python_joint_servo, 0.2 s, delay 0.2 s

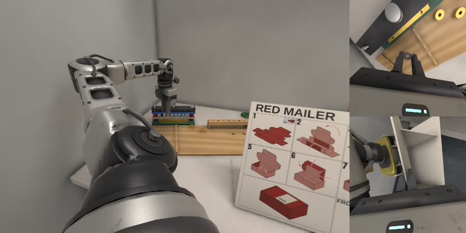R joints 130 50 -117 126 -31 74 -25, 242 -111 174, -46 35 -81, 87 0 -49, 3. L joints 59 117 -64 84 -76 89 -8, 190 657 119, 0 0 -100, 39 -92 0, 21. Torso joints 325. Base. Head 74 29. Camera 66 87 405, 25 84 -48, 96 -28 0
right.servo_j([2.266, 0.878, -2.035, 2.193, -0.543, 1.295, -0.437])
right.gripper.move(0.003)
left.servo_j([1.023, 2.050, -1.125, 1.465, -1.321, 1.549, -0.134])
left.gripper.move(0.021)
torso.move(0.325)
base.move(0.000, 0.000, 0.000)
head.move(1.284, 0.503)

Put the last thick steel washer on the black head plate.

right.servo_j([2.266, 0.876, -2.034, 2.188, -0.536, 1.302, -0.438])
right.gripper.move(0.000)
left.servo_j([0.934, 1.916, -0.947, 0.964, -1.415, 1.700, -0.335])
left.gripper.move(0.000)
